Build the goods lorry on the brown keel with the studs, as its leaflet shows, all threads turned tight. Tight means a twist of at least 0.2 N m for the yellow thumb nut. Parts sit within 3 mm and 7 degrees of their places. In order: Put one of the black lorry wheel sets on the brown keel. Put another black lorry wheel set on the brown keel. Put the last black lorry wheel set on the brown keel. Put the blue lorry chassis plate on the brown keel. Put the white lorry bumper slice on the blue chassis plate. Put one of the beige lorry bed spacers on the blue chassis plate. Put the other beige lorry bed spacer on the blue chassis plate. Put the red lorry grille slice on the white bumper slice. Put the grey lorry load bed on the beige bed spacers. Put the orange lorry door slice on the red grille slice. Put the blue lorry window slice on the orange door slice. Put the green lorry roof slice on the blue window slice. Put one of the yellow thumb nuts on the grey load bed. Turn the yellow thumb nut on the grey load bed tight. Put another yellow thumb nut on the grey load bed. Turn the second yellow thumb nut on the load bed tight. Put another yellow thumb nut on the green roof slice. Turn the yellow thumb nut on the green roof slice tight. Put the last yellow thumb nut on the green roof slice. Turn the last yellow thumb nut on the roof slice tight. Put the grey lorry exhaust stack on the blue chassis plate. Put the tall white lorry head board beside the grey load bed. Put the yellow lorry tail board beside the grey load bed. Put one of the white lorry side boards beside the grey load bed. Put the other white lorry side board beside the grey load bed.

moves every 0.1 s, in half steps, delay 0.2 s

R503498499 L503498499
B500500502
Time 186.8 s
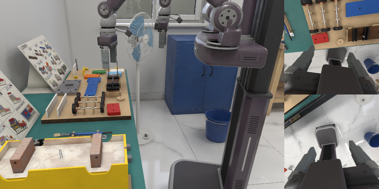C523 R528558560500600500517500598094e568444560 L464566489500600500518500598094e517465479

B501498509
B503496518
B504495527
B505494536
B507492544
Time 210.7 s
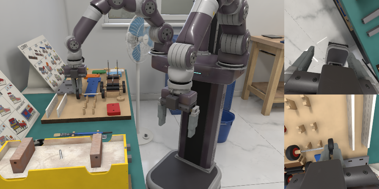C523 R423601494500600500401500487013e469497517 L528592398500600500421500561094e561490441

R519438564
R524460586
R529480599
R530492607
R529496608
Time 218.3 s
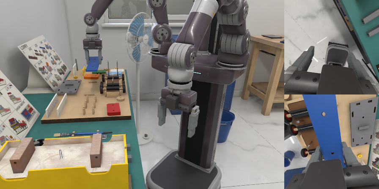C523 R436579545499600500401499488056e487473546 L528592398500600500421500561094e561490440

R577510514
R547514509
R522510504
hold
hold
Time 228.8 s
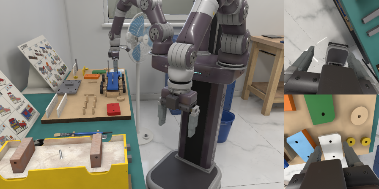C523 R455610614500600500487500599063e482494588 L528592398500600500421500561094e561490440

hold
hold
R502498501500500500486
hold
hold
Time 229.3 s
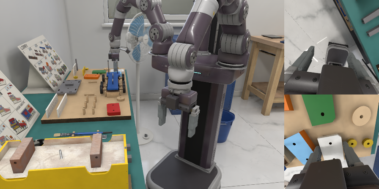C523 R455612614500600500487500599063e481496588 L528592398500600500421500561094e561490440

hold
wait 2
R503482499
R503464499
R502438496
R501420487
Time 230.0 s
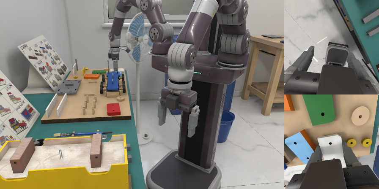C523 R455610614500600500487500599057e481495588 L528592398500600500421500561094e561491440

R502416468
R502422448
R502430430
R500438416
R499446407
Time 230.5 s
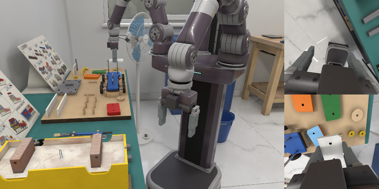C523 R455590605499600501487499599057e488481578 L529592398500600500421500561094e561490440

R501450403
R501458403
R502470410
R502494435
R502512463
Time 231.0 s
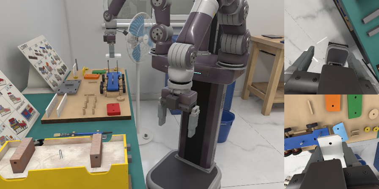C523 R454577581500600501487499599057e496470561 L528592398500600500421500561094e561490440

R501512487
R501504498
hold
R503498499
hold
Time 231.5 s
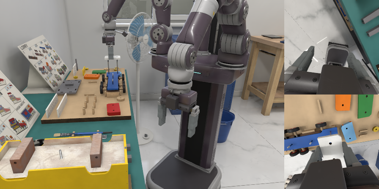C523 R453579574500600500487500599057e497470557 L528592398500600500421500561094e561490440

hold
hold
R502504501
R502512501
R501516503
R503516504
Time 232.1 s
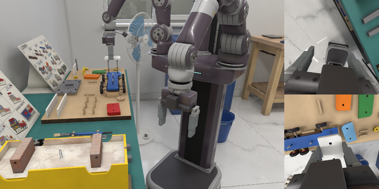C523 R453580574500600500487500599057e497470557 L528592398500600500421500561094e561490440

R503514504
R503512504
R503508499
R502502496
hold
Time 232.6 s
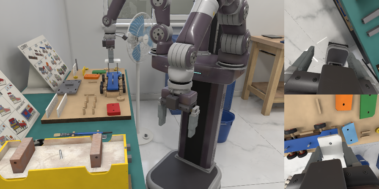C523 R453584574500600500487500599057e494472559 L528592398500600500421500561094e561490440

R499498502
R504498502
R508500502
R506502501
R502502501
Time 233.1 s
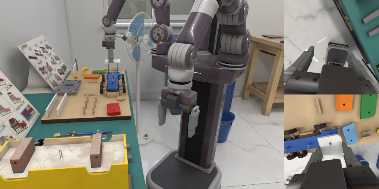C523 R453585574500600500487500599057e493472559 L528592398500600500421500561094e561490440

R502502501
hold
R502498501
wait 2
R502512501
R502528501
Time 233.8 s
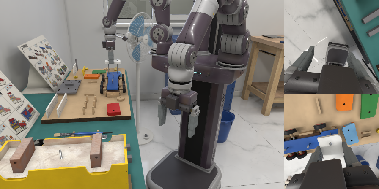C523 R453585574500600500487500599057e493473559 L528592398500600500421500561094e561490440

R502542501e465518513 Le500502500
R502548501
R502550501
R504548500
R504536500
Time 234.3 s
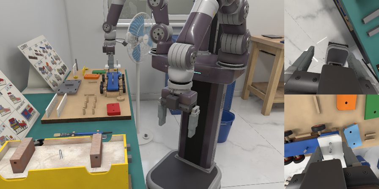C523 R453594574500600500487500599057e486477561 L528592398500600500421500561094e561491440

R502524501
R502510501
hold
hold
R502500501500500500511
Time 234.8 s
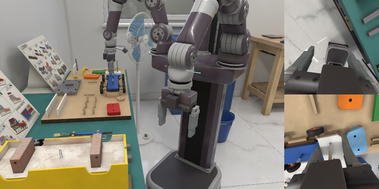C523 R453603574500600500487500599057e481482563 L528592398500600500421500561094e561491440

hold
hold
hold
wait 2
R503482499
R503464499
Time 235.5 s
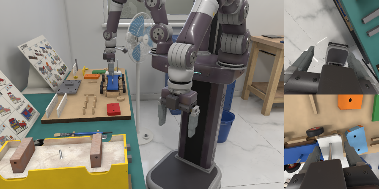C523 R453603574500600500487500599068e481482563 L528592398500600500421500561094e561491440

R502442501
R504424502
R504414502
R504414502
R498416508
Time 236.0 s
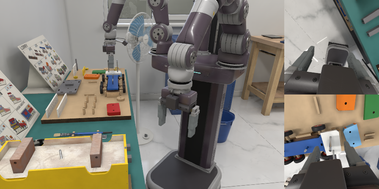C523 R453589574500600500487500599068e488475561 L528592398500600500421500561094e561491440

R494424522498498499500
R486462549498494499500
R478504576501490498488
R474536589501488498500
R474550589500488500500
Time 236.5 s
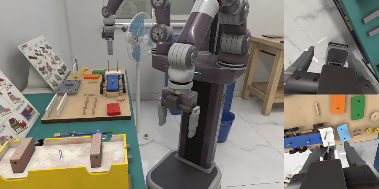C523 R451573581500600500484500599065e498468559 L529592398500600500421500561094e561491440

R475556587502488501500
R477556586502488501500
R477556586502488501500
R477558586504488502500
R475558586504488502500
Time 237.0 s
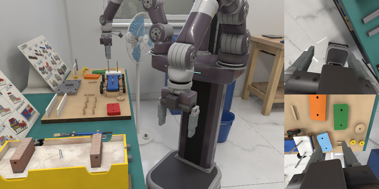C523 R444587604501600499473501596056e485479574 L528592398500600500421500561094e561491440

R476556584502488501500
R478556580501490503500
R480556570503490504500
R488546550
R494532528502496501500
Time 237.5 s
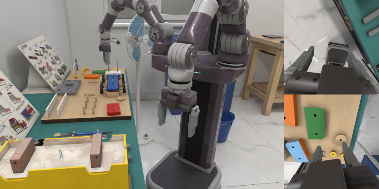C523 R437602626500600499464501593056e476497590 L528592398500600500421500561094e561491440

R499518513502498501500
R502506505
hold
hold
hold
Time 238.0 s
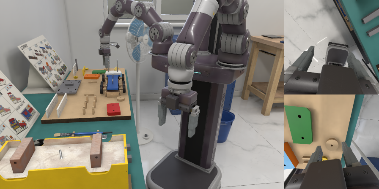C523 R436609631500600500461500592056e473506595 L528592398500600500421500561094e561491440

hold
hold
R501498498
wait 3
R502512501
R502526501
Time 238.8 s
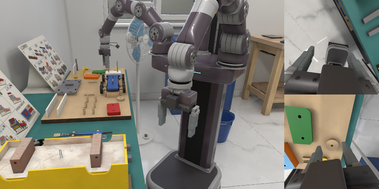C523 R436609631500600500461500592056e473506595 L528592398500600500421500561094e561491440

R502528501
R502522501
R503512499
R503502499
hold
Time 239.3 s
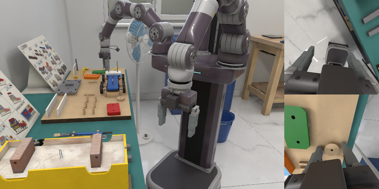C523 R436615631500600500461500592056e472510596 L528592398500600500421500561094e561491440

hold
R502498501500500500475
hold
hold
hold
hold
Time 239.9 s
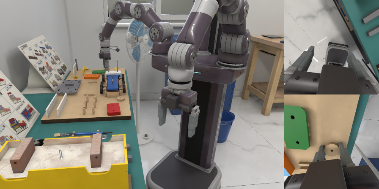C523 R436615631500600500461500592038e472510596 L528592398500600500421500561094e561491440

R503498499500500500492
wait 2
R501482498
R498464490
R489454462500496500500
R482456430500494500500
R476462409500492500500
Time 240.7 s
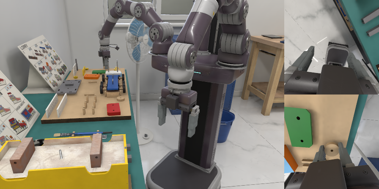C523 R435611629500600500461500592038e472508595 L528592398500600500421500561094e561491440

R471472401498490499500
R471478396498490499500
R474478395497490501500
R486478394497490501500
R500476392497490501500
